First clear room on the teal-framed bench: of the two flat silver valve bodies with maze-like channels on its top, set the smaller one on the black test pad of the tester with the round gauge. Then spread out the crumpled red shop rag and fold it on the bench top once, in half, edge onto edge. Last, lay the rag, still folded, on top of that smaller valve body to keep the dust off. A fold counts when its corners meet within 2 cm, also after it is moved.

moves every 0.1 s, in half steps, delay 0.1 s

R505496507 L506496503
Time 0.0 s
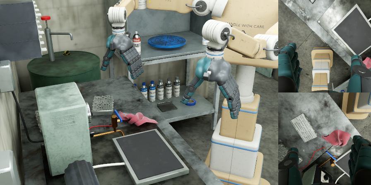C527 R474647611501600501591500459156t500404681i543593684m514593684r486593684l457593684e499575690 L561639505500600500409500541157t500597680i543407683m514407683r486407683l457407683e626602550

R493506515500494500500t500504500i500495500m500495500r500495500l500495500
R479526527500486500500
R462550544498476500500t500504500
R446568558498468500500t500503500i500497500m500497500r500497500l500497500
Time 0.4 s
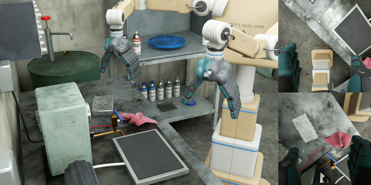C527 R470652614502600501594499466155t500407681i543589684m514589684r486589684l457589684e499576691 L562639505500600500409500541157t500597680i543407683m514407683r486407683l457407683e626601550

R438576565498462500500t500503501i500499500m500499500r500499500l500499500
R436580564498460500500t500512503i500495501m500495501r500495501l500495501
R441582561498464502500t500501500i500499500m500499500r500499500l500499500
R451578551498470502500t500508502i500497501m500497501r500497501l500497501
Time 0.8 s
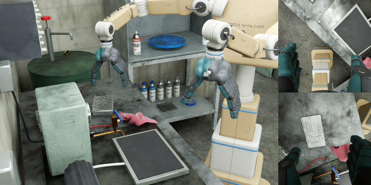C527 R456669627504600500600496493146t500413682i543585684m514585684r486585684l457585684e501586694 L561639505500600500409500541157t500597680i543407683m514407683r486407683l457407683e626601550

R463574540500480502500t500496498i500502499m500502499r500502499l500502499
R473572528t500502500i500499500m500499500r500499500l500499500
R483564519t500507502i500497501m500497501r500497501l500497501
R490550512t500497498i500501499m500501499r500501499l500501499
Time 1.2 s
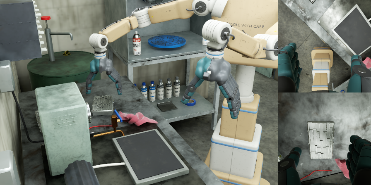C527 R448686635504600500600496506145t500414682i543585684m514585684r486585684l457585684e503601693 L561639505500600500409500541157t500597680i543407683m514407683r486407683l457407683e626601550

R495528505i500502499m500502499r500502499l500502499
hold
hold
hold
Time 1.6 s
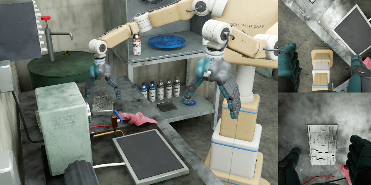C527 R446692636503600500600497505148t500412681i543586683m514586683r486586683l457586683e505608691 L561639505500600500409500541157t500597680i543407683m514407683r486407683l457407683e626601550

R504494503
hold
R505492505
R505490505
hold
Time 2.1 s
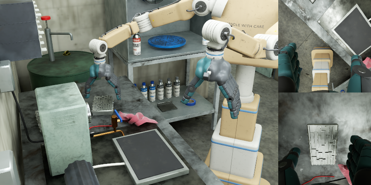C527 R447692636503600500600497505149t500411680i543586683m514586683r486586683l457586683e505607692 L561639505500600500409500541157t500597680i543407683m514407683r486407683l457407683e626601550

hold
hold
R502514498500498500500t500501500i500499500m500499500r500499500l500499500 L506498503
R503532496t500508502i500497501m500497501r500497501l500497501
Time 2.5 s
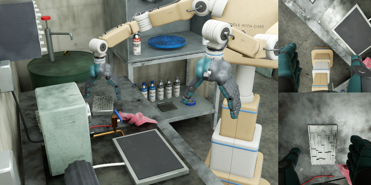C527 R446692636503600500600497505149t500411680i543586683m514586683r486586683l457586683e505607692 L561639505500600500409500541157t500597680i543407683m514407683r486407683l457407683e626601550

R503544496t500502500i500498500m500498500r500498500l500498500
R501542496502498502500t500507502i500497501m500497501r500497501l500497501
R503538496t500515504i500493502m500493502r500493502l500493502
R503532496t500501500i500499500m500499500r500499500l500499500
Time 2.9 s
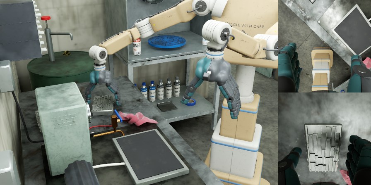C527 R446702635503600501600497507141t500416681i543583684m514583684r486583684l457583684e506615688 L561640505500600500409500541157t500597680i543407683m514407683r486407683l457407683e626602550

R502516498t500507501i500498500m500498500r500498500l500498500
Rt500493498i500502499m500502499r500502499l500502499
R504494503t500500499i500501500m500501500r500501500l500501500
Rt500494498i500502499m500502499r500502499l500502499
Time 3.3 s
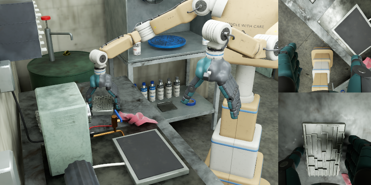C527 R446706634503600501600497507135t500420682i543581684m514581684r486581684l457581684e507619685 L561640505500600500409500541157t500597680i543407683m514407683r486407683l457407683e626602550

R504496503t500498498i500499499m500499499r500499499l500499499
R502500502t500501500i500499500m500499500r500499500l500499500
R502504502t500499499i500499500m500499500r500499500l500499500
R504506503i500499500m500499500r500499500l500499500
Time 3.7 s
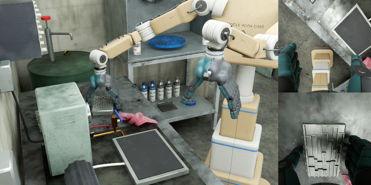C527 R446706635503600501600497507137t500418681i543581684m514581684r486581684l457581684e508619685 L561640505500600500409500541157t500597680i543407683m514407683r486407683l457407683e626602550

R504506501
R504508503
R504494503
R504492503t500499500
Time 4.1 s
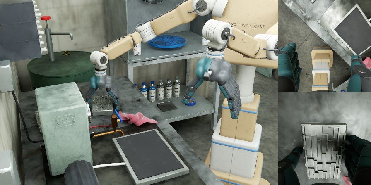C527 R446708635501600501600499507137t500417680i543580684m514580684r486580684l457580684e508620684 L562639505500600500409500541157t500597680i543407683m514407683r486407683l457407683e626601550

hold
hold
hold
hold
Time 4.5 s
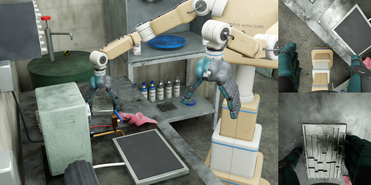C527 R446707635502600501600498507138t500416680i543580684m514580684r486580684l457580684e508620685 L561640505500600500409500541157t500597680i543407683m514407683r486407683l457407683e626601550

R504492503498500500500t500505500i500496500m500496500r500496500l500496500
R504488503t500508500i500493500m500493500r500493500l500493500
Rt500512500i500489500m500489500r500489500l500489500
Rt500512500i500489500m500489500r500489500l500489500
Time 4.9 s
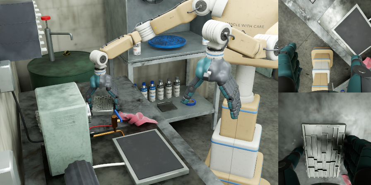C527 R446707635503600500600497507128t500421680i543575684m514575684r486575684l457575684e508619685 L561640505500600500409500541157t500597680i543407683m514407683r486407683l457407683e626602550

Rt500512500i500489500m500489500r500489500l500489500
R504494501t500498500i500489500m500489500r500489500l500489500
Rt500500501i500501500m500501500r500501500l500501500
Rt500513501i500498500m500498500r500498500l500498500
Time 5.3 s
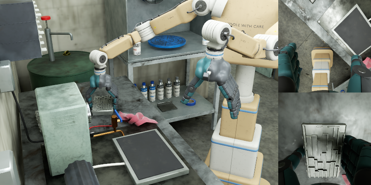C527 R446707635503600500600497507115t500425680i543565684m514565684r486565684l457565684e508619685 L561640505500600500409500541157t500597680i543407683m514407683r486407683l457407683e626602550

Rt500529501i500494500m500494500r500494500l500494500
Rt500537499i500489500m500489500r500487500l500487500
Ri500488501m500488501
Rt500534499i500485501m500485501r500484501l500484501
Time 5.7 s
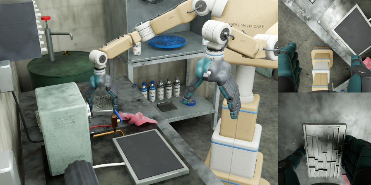C527 R445706635503600500600497507112t500429680i543566683m514566683r486566683l457566683e508619685 L561640505500600500409500541157t500597680i543407683m514407683r486407683l457407683e626602550

hold
hold
R506474501 L515504482496498512500
R506452501 L523510461492498521500
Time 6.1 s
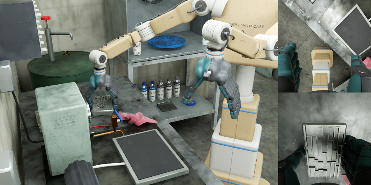C527 R446706635503600500600497507111t500429680i543566684m514566684r486566684l457566684e508619685 L561639504499600500409499541157t500597680i543407683m514407683r486407683l457407683e626602550

R507428497 L535516449489498527500
R512406492499498504500 L541514448487496526500
R518396489499496504500 L550518456490496523500
R523394484499496504500 L555516463491496519500
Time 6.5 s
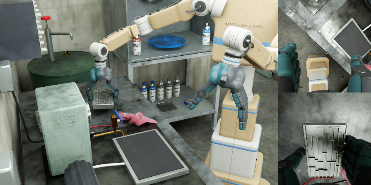C527 R447693633502600500600498508111t500429680i543566684m514566684r486566684l457566684e506611690 L568643493481598492409486540157t500597680i543407683m514407683r486407683l457407683e635615548

R529400470499496504500 L558516467489496514500
R538410456497496506500 L559514473490498512500
R549422439495494507500 L565514476490498512500
R557434426494492511500 L568512481488498510500
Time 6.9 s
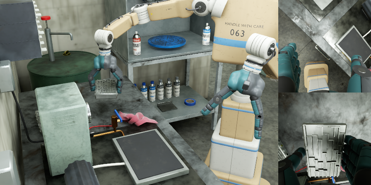C527 R454676625498600499599502511111t500429680i543566684m514566684r486566684l457566684e502596694 L579647486470594485411478539157t500597680i543407683m514407683r486407683l457407683e647626548

R563444415492490511500 L571510488488498510500
R565454414492490511500 L570508492488498508500
R564462411492492511500 L570508496487498508500
R562468409492492509500 L569506499487500506500
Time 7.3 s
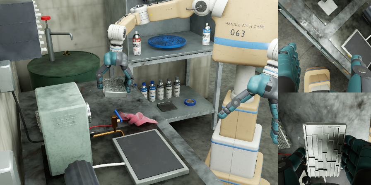C527 R467667607489599494598512517112t500429680i543566684m514566684r486566684l457566684e501597691 L594649483464590476412475540157t500597680i543407683m514407683r486407683l457407683e659638550

R558472406493492505500 L570506506487500504500
R557478404493492503500 L567504509487500504500
R555482400494492501500 L569502514485500504500
R553486399494490501500 L564500515485502504500
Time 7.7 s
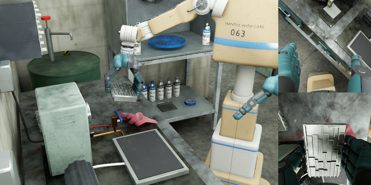C527 R478664586486598490596516522112t500429680i543566684m514566684r486566684l457566684e503617675 L608651484460585466413477543157t500597680i543407683m514407683r486407683l457407683e672647555

R551488399494490501500 L554500515489502502500
R551492401494492501500 L542498513492502501500
R549496401494492499500 L523498508
R545502404496494499500 L510498504
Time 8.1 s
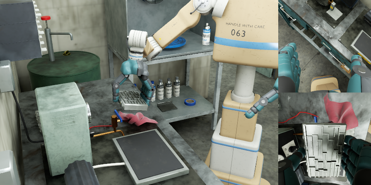C527 R488665564487598486595517527111t500429680i543566684m514566684r486566684l457566684e512633650 L618651486459582460414479546157t500597680i543407683m514407683r486407683l457407683e683652561

R542506408501494496500
R541508412505494493500
R539512413508496491500
R537516415508496491500
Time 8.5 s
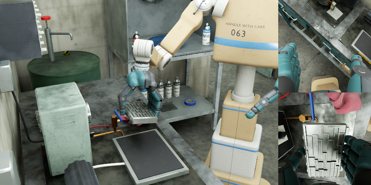C527 R496669544492599489594511532111t500429680i543566684m514566684r486566684l457566684e524638627 L618651486459582460413479546157t500597680i543407683m514407683r486407683l457407683e683653561

R534520420508496491500
R530524430507496493500t500534499r500486500l500486500
R525530445505498495500
R519536461505498497500
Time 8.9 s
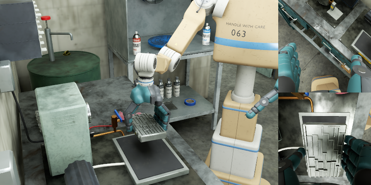C527 R503678527499600496594502535112t500429680i543566684m514566684r486566684l457566684e532632607 L618651486459582460413479546157t500597680i543407683m514407683r486407683l457407683e683653561

R513540474502500498500
R509542483502500498500
R506534491502500498500
R505522495502500498500
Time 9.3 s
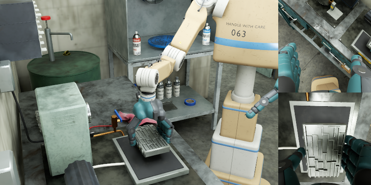C527 R505689521502600501593498536112t500429680i543566684m514566684r486566684l457566684e537628599 L618651486459582460413479546157t500597680i543407683m514407683r486407683l457407683e683653562

R504504499
R504492503
hold
hold
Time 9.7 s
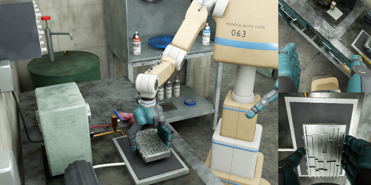C527 R506693520502600502593497536112t500429680i543566684m514566684r486566684l457566684e538626596 L618651486459582460414479546157t500597680i543407683m514407683r486407683l457407683e683653562

hold
hold
L504496501
L506494501
hold
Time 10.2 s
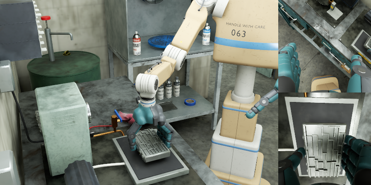C527 R505693520502600502593497536112t500429680i543566684m514566684r486566684l457566684e538626596 L618651486459582460414479546157t500597680i543407683m514407683r486407683l457407683e683653561

L506496503
hold
hold
R503488505
R503494505
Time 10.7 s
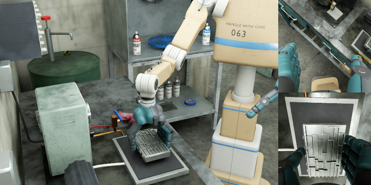C527 R505693521502600502593497536112t500429680i543566684m514566684r486566684l457566684e538626596 L618651486459582460414479546157t500597680i543407683m514407683r486407683l457407683e683653561

R501498504
R504498503
R504496503
R504496503
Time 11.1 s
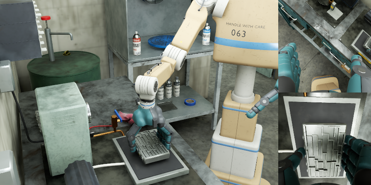C527 R505695521502600502593497536112t500429680i543566684m514566684r486566684l457566684e538626596 L618651486459582460414479546157t500597680i543407683m514407683r486407683l457407683e683653561

R501498504
R501496504
R503496505
R503496505
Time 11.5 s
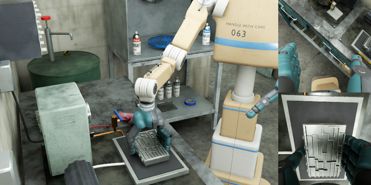C527 R505698521502600502593497536112t500429680i543566684m514566684r486566684l457566684e538626596 L618651486459582460414479546157t500597680i543407683m514407683r486407683l457407683e683653561

R503498505
R503500505
R505486505
hold
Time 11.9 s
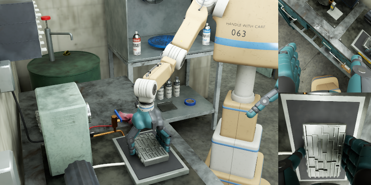C527 R504698521503600501593497536112t500429680i543566684m514566684r486566684l457566684e538625596 L619651486459582460414479546157t500597680i543407683m514407683r486407683l457407683e683653561

hold
hold
hold
hold
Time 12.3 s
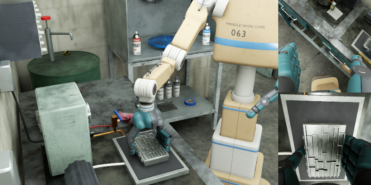C527 R504698521503600501593497536112t500429680i543566684m514566684r486566684l457566684e538626596 L618651486459582460414479546157t500597680i543407683m514407683r486407683l457407683e683653561

R506494503t500526500i500489500m500489500r500489500l500489500
Rt500509501i500496500m500496500r500496500l500496500
R506494503t500499500i500501500m500501500r500501500l500501500
Rt500499500i500501500m500501500r500501500l500501500
Rt500499500i500502500m500502500r500502500l500502500
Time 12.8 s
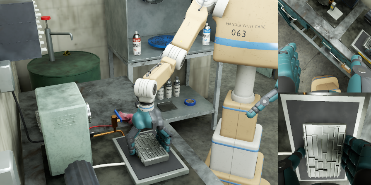C527 R504698521503600501593497536115t500427680i543568684m514568684r486568684l457568684e538626596 L619651486459582460414479546157t500597680i543407683m514407683r486407683l457407683e683653561

Rt500498500i500502500m500502500r500502500l500502500
Rt500495500i500506500m500506500r500506500l500506500
Rt500488500i500511500m500511500r500511500l500511500
Rt500490500
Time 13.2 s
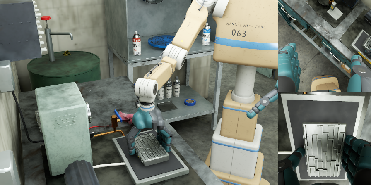C527 R505698520502600501593497536119t500425680i543570684m514570684r486570684l457570684e538625595 L619651486459582460414479546157t500597680i543407683m514407683r486407683l457407683e683653561

Rt500494500
hold
R503496505
Ri500501500m500501500r500501500l500501500
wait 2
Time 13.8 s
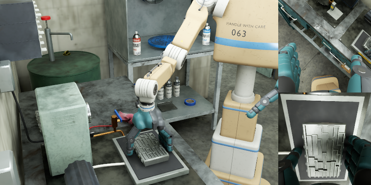C527 R505698521502600501593497536137t500416680i543580684m514580684r486580684l457580684e538625595 L619651486459582460414479546157t500597680i543407683m514407683r486407683l457407683e683653561

R503478505
R503462505
R501454504
R503456507
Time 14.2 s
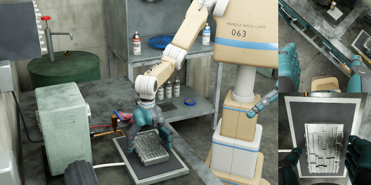C527 R505694521502600501593498536138t500416680i543580684m514580684r486580684l457580684e538626596 L619651486459582460414479546157t500597680i543407683m514407683r486407683l457407683e683653561

R505456509
R506458513t500504501i500498500m500498500r500498500l500498500
R508466524498500500500t500510501i500492500m500492500r500492500l500492500
R509472532494500499500t500513501i500489500m500489500r500489500l500489500
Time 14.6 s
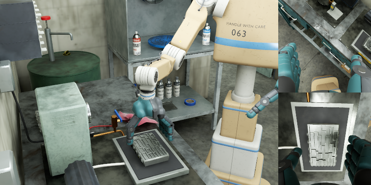C527 R505685522502600501593498536136t500417680i543579684m514579684r486579684l457579684e536626598 L619651486459582460414479546157t500597680i543407683m514407683r486407683l457407683e683653561

R512480538492500499500t500512500i500489500m500489500r500489500l500489500
R511486542494500497500t500511500i500489500m500489500r500489500l500489500
R513494543494500497500t500511500i500489500m500489500r500489500l500489500
R511494540494500499500t500511500i500489500m500489500r500489500l500489500
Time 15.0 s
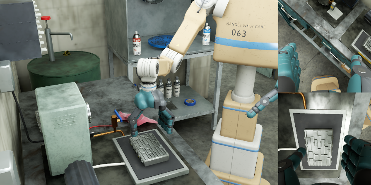C527 R507682530503600496593499536110t500430681i543566684m514566684r486566684l457566684e535634607 L619651486459582460414479546157t500597680i543407683m514407683r486407683l457407683e683653561

R511494540494500499500t500511500i500489500m500489500r500489500l500489500
R511492542494500497500t500511500i500489500m500489500r500489500l500489500
R513492543494500497500t500511500i500488500m500488500r500488500l500488500
R511492540494500497500t500511500i500488500m500488500r500488500l500488500
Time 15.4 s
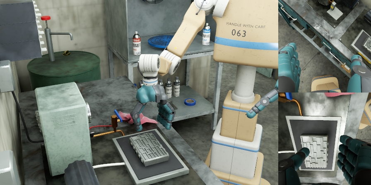C527 R510681539504599491593500536086t500441681i543553684m514553684r486553684l457553684e533641617 L619651486459582460414479546157t500597680i543407683m514407683r486407683l457407683e683653561

R511494540496500497500t500511500i500488500m500488500r500488500l500488500
R511494540496500497500t500512500i500488500m500488500r500488500l500488500
R513492541494500497500t500512500i500488500m500488500r500488500l500488500
R511492540494500497500t500512500i500487500m500487500r500487500l500487500
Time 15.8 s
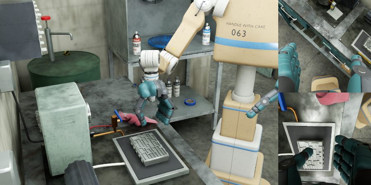C527 R512680548505599486593500536057t500454681i543537684m514537684r486537684l457537684e531645630 L618651486459582460414479546157t500597680i543407683m514407683r486407683l457407683e683652561

R511494542496500497500t500512500i500494500m500494500r500494500l500494500
R511494542496500497500t500513500i500494500m500494500r500494500l500494500
R509496542494500497500t500504499i500497499m500497499r500497499l500497499
R507498540494500497500t500512496i500492498m500492498r500492498l500492498
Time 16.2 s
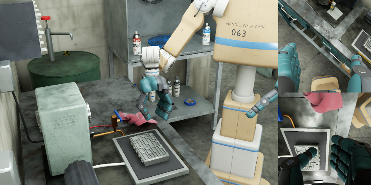C527 R514679556506598483593500536039t500465681i543529684m514529684r486529684l457529684e529647639 L618651486459582460414479546157t500597680i543407683m514407683r486407683l457407683e683652561

R506500537496504497500t500505500i500498500m500498500r500498500l500498500
R507502534498508498500t500508498i500498499m500498499r500498499l500498499
R505502531501512496500t500516496i500495499m500495499r500495499l500495499
R505504529503512496500t500501500i500500501m500500501r500500501l500500501
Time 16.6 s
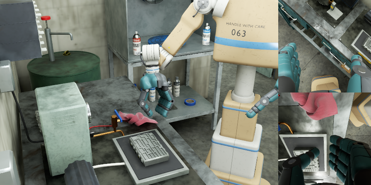C527 R515680564507598480595499530025t500474679i543525683m514525683r486525683l457525683e527647651 L618651486459582460414479546157t500597680i543407683m514407683r486407683l457407683e683652561

R501504529502512498500t500497502i500502501m500502501r500502501l500502501
R501506531500512498500
R501506531501512496500
R501508531501512496500
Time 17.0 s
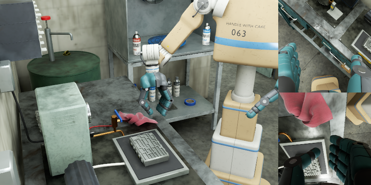C527 R515682570507598480598497522028t500472680i543526683m514526683r486526683l457526683e525647659 L618651486459582460414479546157t500597680i543407683m514407683r486407683l457407683e683652561

R501508529500510498500
R501508531502512498500t500499500
R500510538508516501500
R501514545514520502500
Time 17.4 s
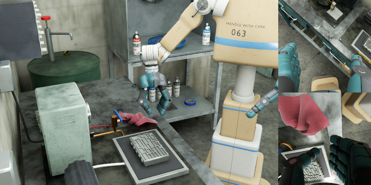C527 R514684576507598481599495513029t500471681i543526683m514526683r486526683l457526683e525646664 L618651486459582460414479546157t500597680i543407683m514407683r486407683l457407683e683652561

R501518553520522503500
R501518557521524506500
R501516553519522505500
R501512543517518505500
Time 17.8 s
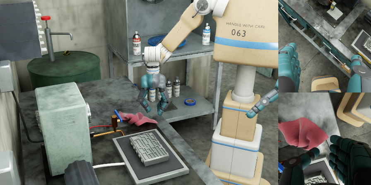C527 R514688587502600494600498496030t500471680i543526683m514526683r486526683l457526683e528648668 L618651486459582460414479546157t500597680i543407683m514407683r486407683l457407683e683652561

R502506525512510502500
R503500509504504501500
hold
hold
